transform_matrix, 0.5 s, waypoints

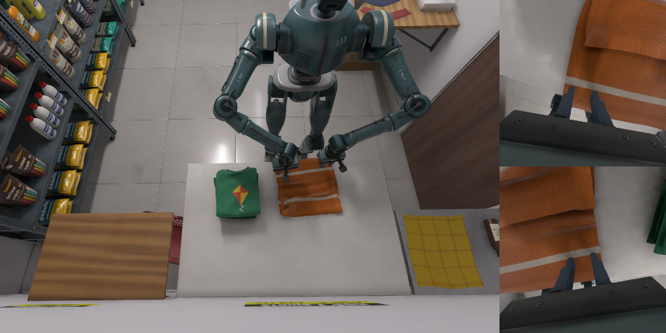R 446 -129 24, -1 -2 -100, 14 -99 1, 30. L 416 77 27, -1 2 -100, 14 -99 -2, 30. Base. Camera 920 -268 1182, -40 -1 -92, 1 100 -2
right matrix: 0.991 0.136 -0.005 0.446 0.136 -0.991 -0.015 -0.129 -0.007 0.014 -1.000 0.024; gripper: 0.030
left matrix: 0.990 0.143 -0.006 0.416 0.143 -0.990 0.016 0.077 -0.004 -0.017 -1.000 0.027; gripper: 0.030
base: 0.000 0.000 0.000

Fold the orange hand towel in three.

right matrix: 0.991 0.137 -0.006 0.444 0.137 -0.990 -0.014 -0.128 -0.008 0.013 -1.000 0.015
left matrix: 0.990 0.143 -0.007 0.415 0.143 -0.990 0.016 0.076 -0.004 -0.017 -1.000 0.019
